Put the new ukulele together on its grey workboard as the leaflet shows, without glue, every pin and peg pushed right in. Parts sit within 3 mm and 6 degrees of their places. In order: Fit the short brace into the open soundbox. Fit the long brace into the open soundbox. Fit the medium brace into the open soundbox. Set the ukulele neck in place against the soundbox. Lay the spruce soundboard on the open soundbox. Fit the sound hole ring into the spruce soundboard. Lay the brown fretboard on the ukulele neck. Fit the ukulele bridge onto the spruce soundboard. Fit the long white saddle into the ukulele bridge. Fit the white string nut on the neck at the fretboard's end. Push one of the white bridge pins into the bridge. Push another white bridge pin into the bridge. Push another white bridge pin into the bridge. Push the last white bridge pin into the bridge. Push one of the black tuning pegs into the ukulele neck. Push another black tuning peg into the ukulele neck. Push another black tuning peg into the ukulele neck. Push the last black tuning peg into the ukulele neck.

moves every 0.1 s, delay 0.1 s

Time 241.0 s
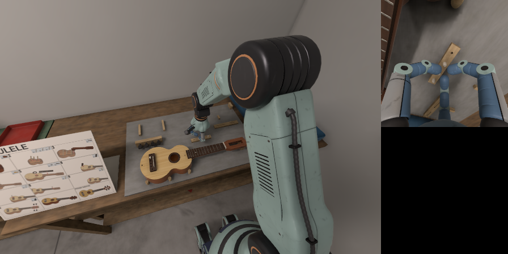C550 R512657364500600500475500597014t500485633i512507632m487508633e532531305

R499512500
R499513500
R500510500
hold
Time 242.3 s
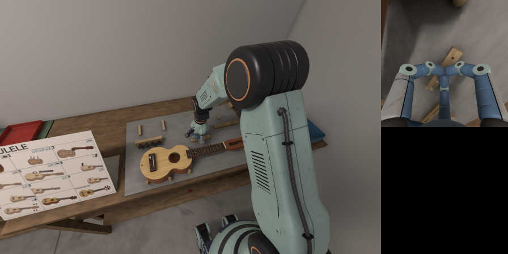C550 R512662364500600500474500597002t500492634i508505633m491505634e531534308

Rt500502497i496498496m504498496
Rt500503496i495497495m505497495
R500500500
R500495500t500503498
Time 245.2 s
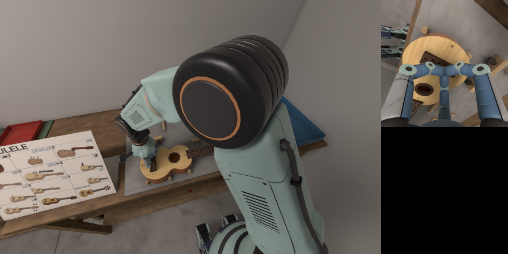C550 R454644323499600498475501597003t500492633i508504633m491505633e511526285

R501503501
R501503501
hold
R500503500
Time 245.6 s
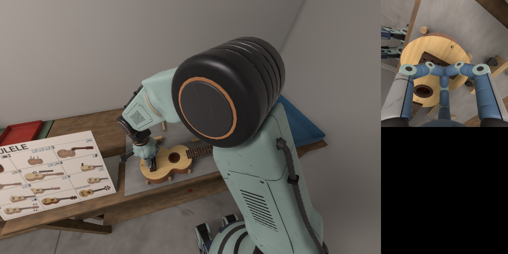C550 R455645324498600498475501597003t500492633i508504633m491505633e511526286

R500504499
R500504499
R500504500
R500503500
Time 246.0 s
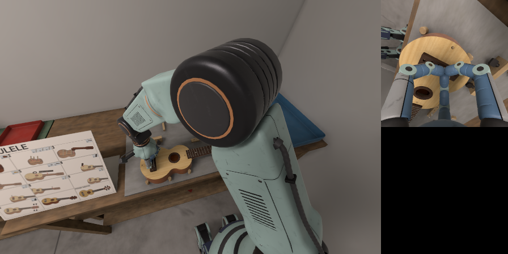C550 R455647323498600498475501597003t500492633i508504633m491505633e510527287

hold
hold
hold
hold
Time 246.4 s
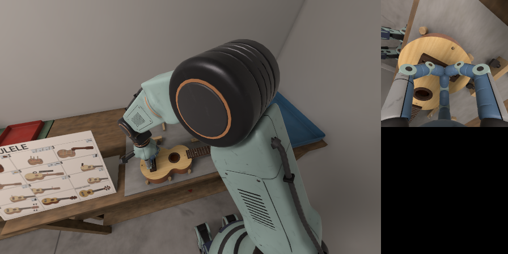C550 R455648323498600498475501597002t500492633i508504633m491505632e510527287

hold
hold
hold
hold
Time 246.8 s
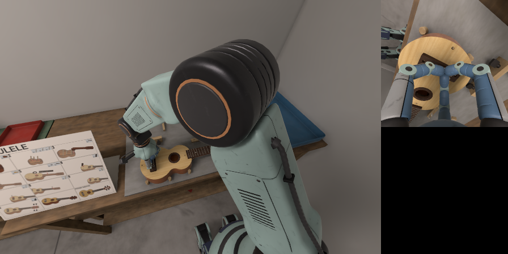C550 R455648323498600498475501597002t500492633i508504633m491505632e510527287

hold
hold
hold
hold
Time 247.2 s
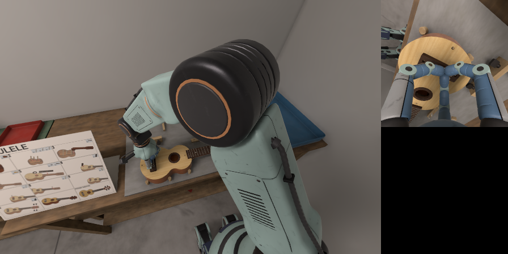C550 R455648323498600498475501597002t500492633i508504633m491505632e510527287

Ri495498496m504498497
Rt500501500i498499499m502499499
Rt500499500i501500500m499500500
Rt500497500i502501500m498501500
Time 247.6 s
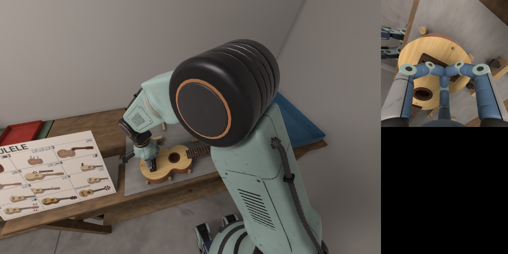C550 R455648323498600498475501597003t500492633i508504633m491505632e510527287

Rt500495500i504503500m496503500
Ri504503500m495503500
Rt500497500i503502500
hold
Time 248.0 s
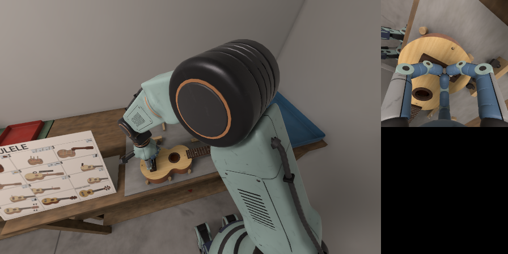C550 R455648323498600498475501597010t500487633i511507632m489506632e510527287

Rm498501501
Rm498501501
hold
R500496500m498501502
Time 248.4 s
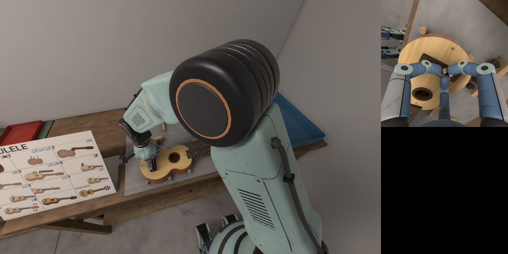C550 R455648323498600498475501597014t500486633i512507633m486508632e510527287

R500490500
R502481502m501499500
R506473504
R520475513m502499499
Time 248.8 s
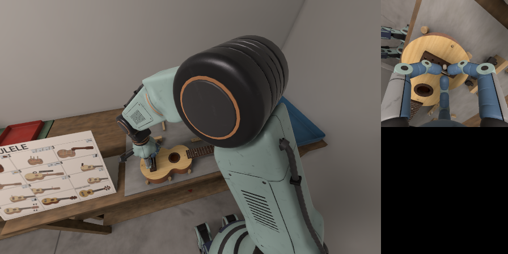C550 R455643324498600498475501597015t500486633i512507633m485508633e512525285

R537486523
R547495531501500499500
R549499533
R549500532
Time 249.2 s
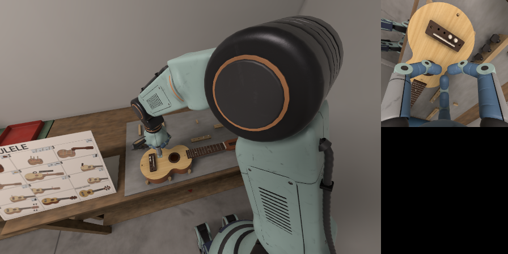C550 R469636333498600499475501597014t500486633i513507633m487507633e521521285

R549500532
R549500533
R550500533501499499500
R550500533
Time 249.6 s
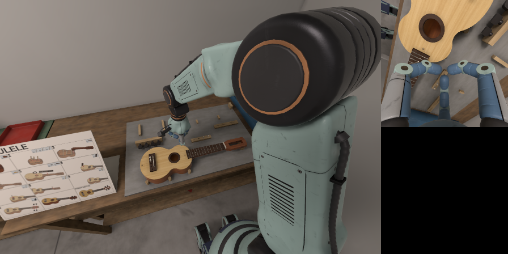C550 R494636349498600499475501597013t500486633i513507633m487507633e531520289

R549501533501500498500
R545511530
R538524526501500499500
R524535517
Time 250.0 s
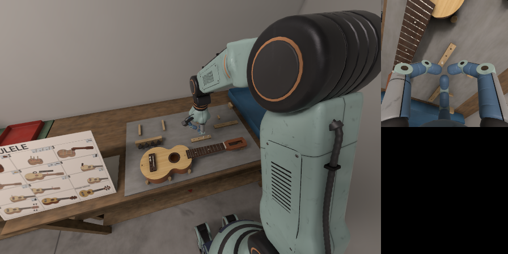C550 R512637361499600499474501597013t500486633i513507633m487507633e535522294

R510542507
R501537502
R499525500
R500513499
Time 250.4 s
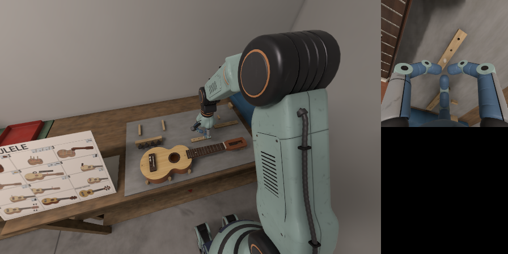C550 R519655365500600500474500597013t500486633i513507633m487507633e535531305

hold
hold
R499506501
R500512501
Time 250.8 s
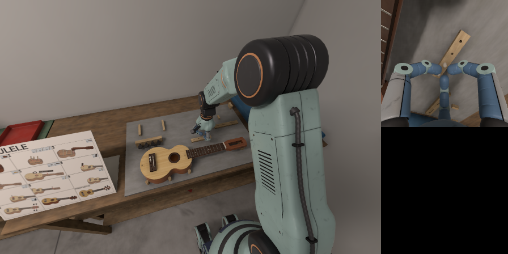C550 R519657365500600500474500597013t500486633i513507633m487507633e534532306

R500512501
R500508500
R500505500
hold
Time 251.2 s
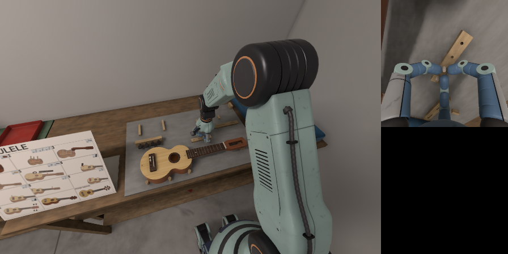C550 R519662365500600500474500597013t500486633i513507633m487507633e534534308

hold
hold
Rt500505500i496497500m504498500
hold
Rt500505500i496497500m504498500
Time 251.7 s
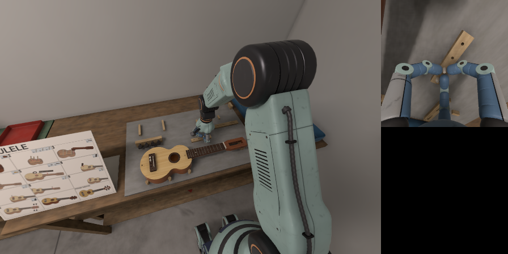C550 R519662365500600500474500597007t500489633i510506633m489506633e534534309

Rt500505500i495498500m504498500
Rt500500499i498499500m504498500
Rt500501499m501500499
Rt500503498i496498497m503498497
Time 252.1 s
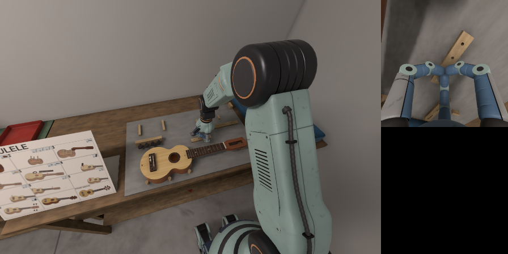C550 R519662365500600500474500597003t500491633i508504634m492505633e534534309

hold
R500498500i496498497
R500494500
R500487500
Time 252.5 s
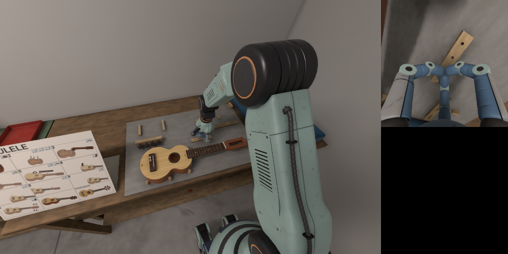C550 R519661365500600500474500597002t500492633i508505633m492505633e534533308

R500480500
R499469499
R497458497
R486459489
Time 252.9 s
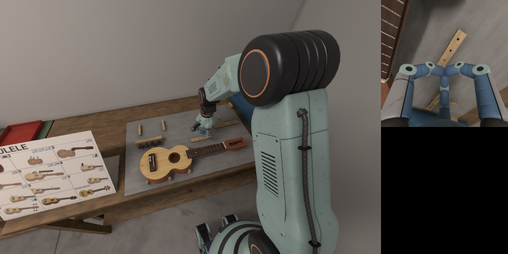C550 R519650365500600500474500597002t500492633i508505633m492505633e535529303

R470472478i496497497
R458485470t500503498i496497496m504498497
R453494466i495497496
R451499465
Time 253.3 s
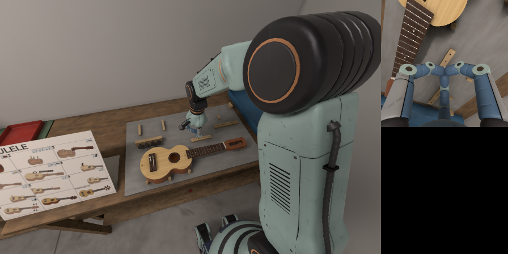C550 R505639355500600501474499597002t500492633i508505633m492505633e533522293

R451501465499501500500
R451501465
R451501465
R451500465
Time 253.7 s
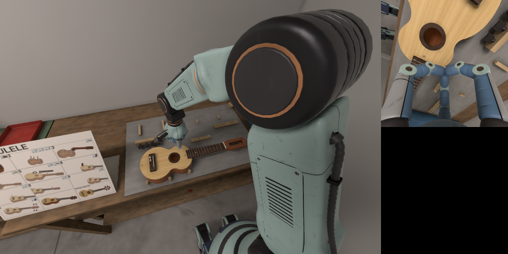C550 R480639338501600500475500597002t500492633i508505633m492505633e524521286

R452500465
R454501467
R459503471
R469507479
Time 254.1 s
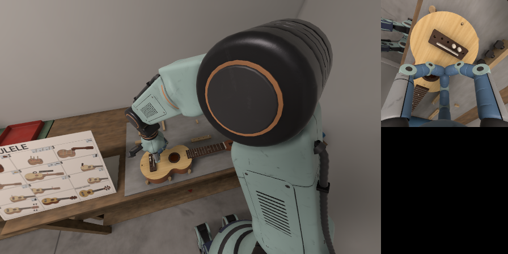C550 R462639325501600500475500597002t500492633i508505633m492505633e518522283

R484512490
R495512496i496497497
Rt500502498i497497497m503498497
R500501500500500501500
